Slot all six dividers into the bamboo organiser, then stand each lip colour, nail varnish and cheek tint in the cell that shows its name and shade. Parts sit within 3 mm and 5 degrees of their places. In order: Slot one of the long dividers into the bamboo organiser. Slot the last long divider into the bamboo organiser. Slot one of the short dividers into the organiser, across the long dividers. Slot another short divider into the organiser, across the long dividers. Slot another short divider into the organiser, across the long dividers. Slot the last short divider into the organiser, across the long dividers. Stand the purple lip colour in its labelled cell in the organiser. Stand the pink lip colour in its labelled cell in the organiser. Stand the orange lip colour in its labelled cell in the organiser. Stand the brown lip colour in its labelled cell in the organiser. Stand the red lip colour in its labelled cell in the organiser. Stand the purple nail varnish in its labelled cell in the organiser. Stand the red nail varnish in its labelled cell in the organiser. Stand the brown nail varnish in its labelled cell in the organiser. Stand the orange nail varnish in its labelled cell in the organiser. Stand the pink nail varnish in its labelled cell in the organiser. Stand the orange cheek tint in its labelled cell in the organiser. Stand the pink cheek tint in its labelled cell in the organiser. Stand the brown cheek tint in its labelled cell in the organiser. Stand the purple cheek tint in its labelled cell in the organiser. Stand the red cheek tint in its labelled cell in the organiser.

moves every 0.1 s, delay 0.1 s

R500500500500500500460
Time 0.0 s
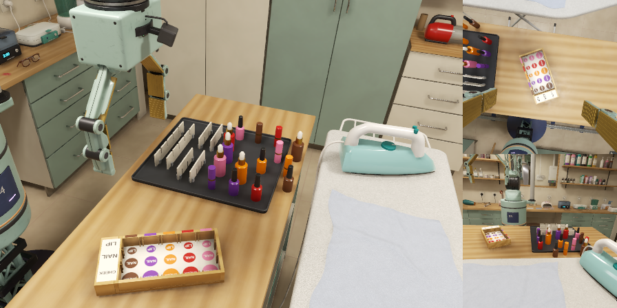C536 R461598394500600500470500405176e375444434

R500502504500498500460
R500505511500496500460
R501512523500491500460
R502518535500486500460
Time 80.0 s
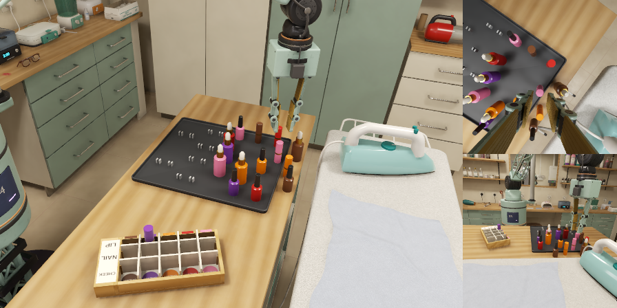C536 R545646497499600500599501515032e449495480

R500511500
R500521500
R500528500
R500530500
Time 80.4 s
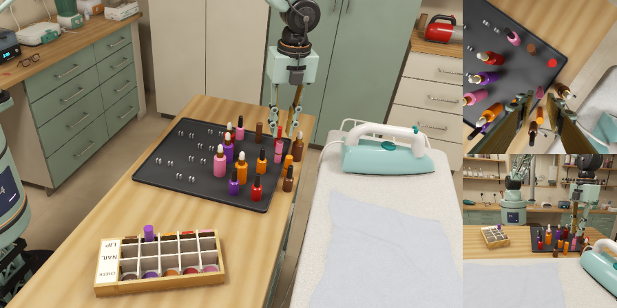C536 R545652497499600500599501515032e451498480

R500528500
R500521500
R500514500
R499508500
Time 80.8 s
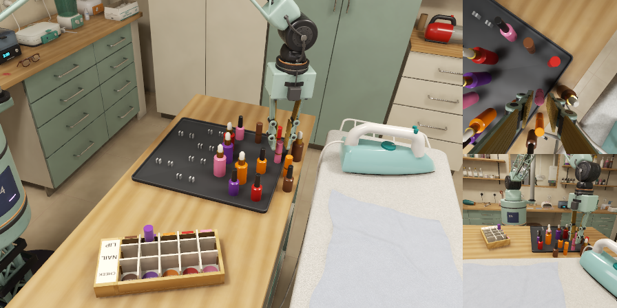C536 R545662497499600500599501515032e455504481

hold
R500501500
hold
R500500500500500500484
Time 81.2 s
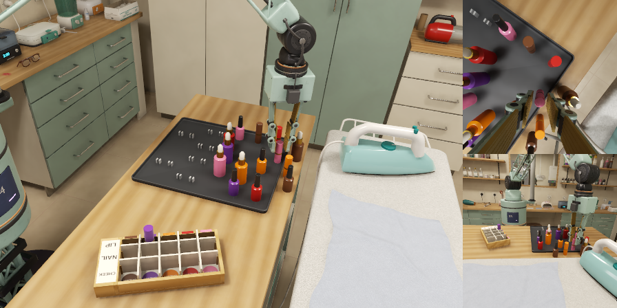C536 R545664497500600500599500515032e455504481

hold
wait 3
R500501500500500500494
hold
hold
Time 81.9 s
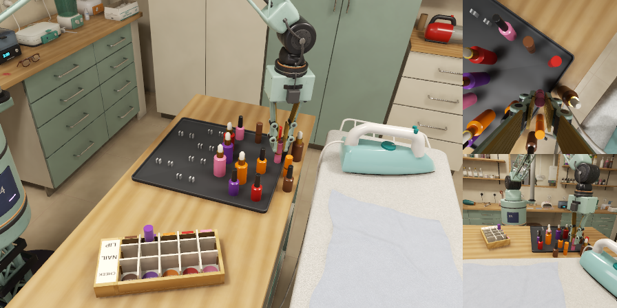C536 R545664497499600500599500515020e455504481

R500493500
R500484500
R500470500
R499460498
R495452492
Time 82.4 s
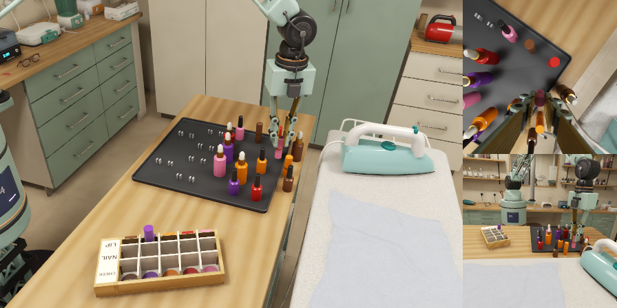C536 R545658497500600500599500515020e453501481

R491451484
R485459473
R480468464
R476478458
